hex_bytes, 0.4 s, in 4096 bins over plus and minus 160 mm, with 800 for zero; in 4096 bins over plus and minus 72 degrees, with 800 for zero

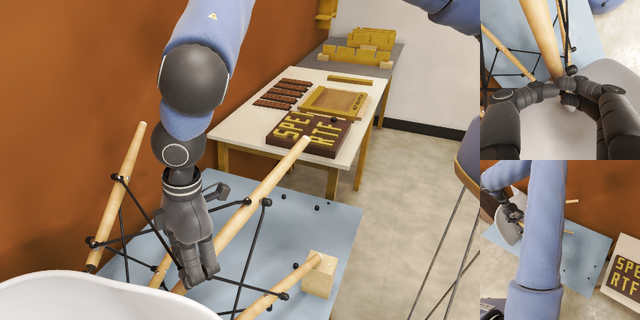R -92 514 479, -2 100 4, 54 5 -84, 0, tips 0 -12 159, 15 2 156, -15 13 161. Base. Camera 889, 0 51 86, 100 0 0

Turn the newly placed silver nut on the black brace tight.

7FE8087FF80180C8E8FFF80080D7FA8007F080A8007F4801800800800
